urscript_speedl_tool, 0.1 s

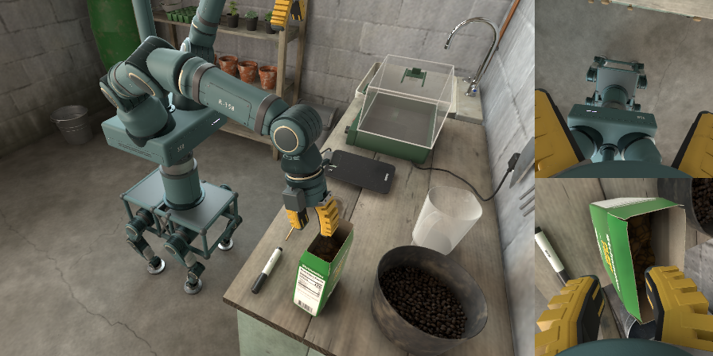R 104 437 393, 25 95 -19, 78 -31 -54, 37. L 60 186 854, 0 100 0, -45 0 -89, 87. Camera 635, 2 64 77, 100 -3 0

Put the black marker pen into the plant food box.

speedl(in_tool([0.026, -0.120, -0.044, 0.09, -0.66, -0.21]), a=5) # right
rq_move(136) # right
speedl(in_tool([0.000, 0.000, 0.000, 0.00, 0.00, 0.00]), a=5) # left
rq_move(1) # left
